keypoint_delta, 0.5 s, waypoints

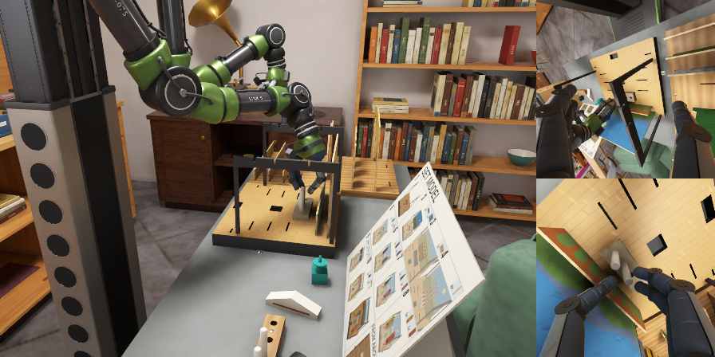R 101 432 1008, -7 99 8, -74 -10 67, 22, tips 0 -20 145, 12 19 147, -12 19 147. L 16 280 1249, -12 83 -55, 51 53 68, 126, tips 0 75 146, 12 -74 147, -12 -75 147. Base. Camera 529, 0 38 93, 100 0 0

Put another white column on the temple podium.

R512405460467501510468487520t500500500i500501500m500501500 L500500500t500500500i500500500m500500500 B500500500
